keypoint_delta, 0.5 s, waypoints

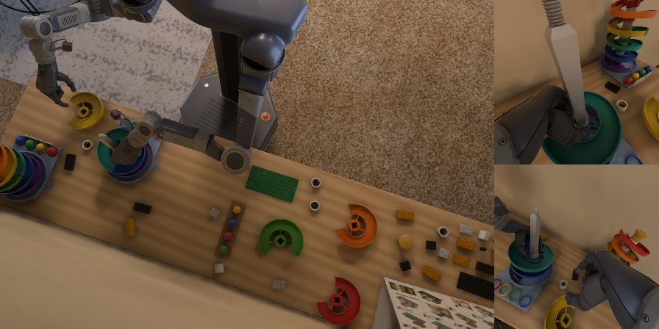R -602 1252 509, 22 96 -15, -27 -9 -96, 28, tips 15 17 124, 15 77 125, 6 43 74, -10 40 66, -21 39 60. L -462 1381 354, -39 89 25, 50 -3 86, 28, tips 15 -17 125, 15 -76 126, 7 -44 74, -10 -41 65, -21 -40 58. Base. Camera 2250, 0 98 21, 100 0 0

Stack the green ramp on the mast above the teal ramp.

R523466409503500486471500491t500498500i500502500m500501500r500500500l500500500 L560436475505502502499502495t500500500i500501500m500500500r500500501l500500501
